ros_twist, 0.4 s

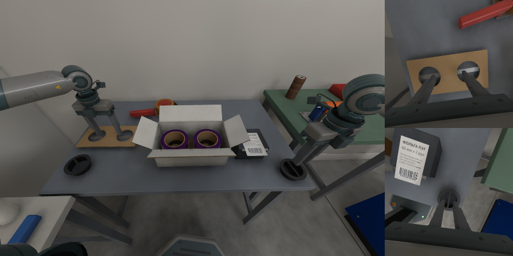R 442 -339 86, 0 0 -100, 30 -95 0, 26. L 536 442 40, 0 1 -100, 12 -99 -1, 84. Base. Camera 136 9 503, 71 8 -70, 11 -99 0

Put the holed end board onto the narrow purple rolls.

right_twist: {linear: {x: 0.000, y: 0.000, z: 0.000}, angular: {x: 0.00, y: 0.00, z: 0.00}}
right_gripper: {position: 0.026}
left_twist: {linear: {x: -0.001, y: 0.001, z: -0.023}, angular: {x: 0.00, y: 0.00, z: 0.00}}
left_gripper: {position: 0.084}
cmd_vel: {linear: {x: 0.000, y: 0.000}, angular: {z: 0.000}}
